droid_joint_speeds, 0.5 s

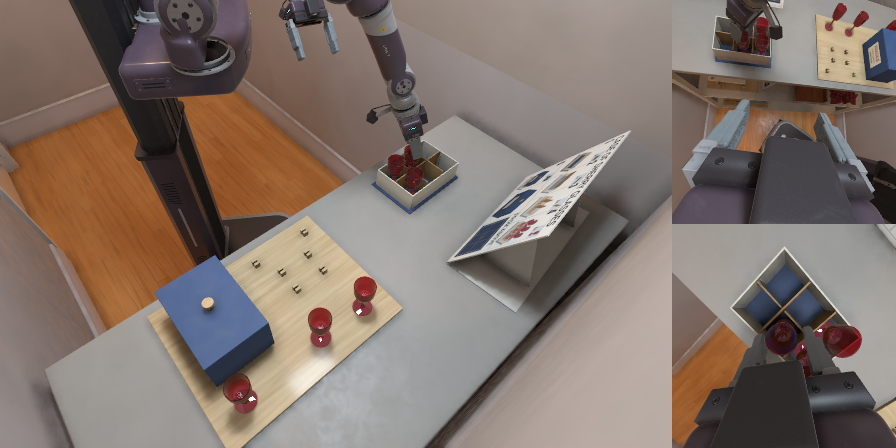R joints 0 52 46 57 -4 7 4, 559 -186 118, 32 -1 -95, 1 -100 1, 54. L joints -10 11 45 125 -60 -44 7, 318 9 301, 22 -65 -73, -90 -43 11, 94. Torso joints 896. Base. Camera 226 -984 845, 9 61 -79, 99 -13 1

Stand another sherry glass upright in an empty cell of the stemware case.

[0.41, -0.44, 0.40, 0.19, -0.20, -0.17, 0.21, 0.27, 0.00, 0.00, 0.00, 0.00, -0.01, 0.00, 0.00, 0.00, 0.000, 0.000, 0.000, 0.000]
